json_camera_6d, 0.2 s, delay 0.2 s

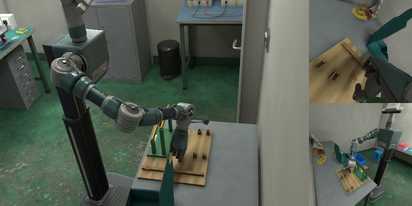R 121 253 1548, -9 79 61, -17 59 -79, 28, tips 16 17 107, 16 77 108, 6 44 74, -10 40 66, -22 39 60. Base. Camera 1938, -10 -81 -58
{"arm": {"position": [0.121, 0.253, 1.548], "rotation": [0.982, 0.173, -0.079, -0.167, 0.589, -0.791], "gripper": 0.028, "thumb": [0.016, 0.017, 0.107], "index": [0.016, 0.077, 0.108], "middle": [0.006, 0.044, 0.074], "ring": [-0.010, 0.040, 0.066], "little": [-0.022, 0.039, 0.060]}, "base": [0.000, 0.000, 0.000]}

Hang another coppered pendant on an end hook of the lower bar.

{"arm": {"position": [0.123, 0.273, 1.561], "rotation": [0.972, 0.200, -0.121, -0.218, 0.587, -0.779], "gripper": 0.028, "thumb": [0.016, 0.016, 0.107], "index": [0.016, 0.076, 0.108], "middle": [0.006, 0.044, 0.074], "ring": [-0.010, 0.040, 0.066], "little": [-0.021, 0.039, 0.059]}, "base": [0.000, 0.000, 0.000]}
